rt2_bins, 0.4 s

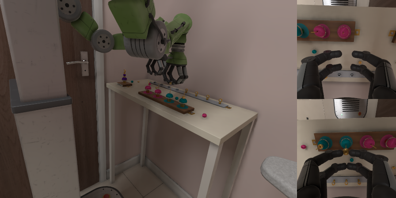R 404 -68 96, 0 0 -100, 1 100 0, 12, tips 19 -14 130, 18 13 130, -18 7 130, -18 -7 130. L 446 101 104, 0 0 -100, 1 100 0, 21, tips 18 19 130, 18 -18 130, -18 -18 130, -18 18 130. Base. Camera -159 -523 257, 63 70 -32, 76 -65 7

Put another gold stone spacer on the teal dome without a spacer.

0 128 128 124 128 128 128 235 128 128 128 128 128 128 128 128 128 128 128 128 128 128 128 128 128 128 212 128 128 128 128 128 128 128 128 128 128 128 128 128 128 128
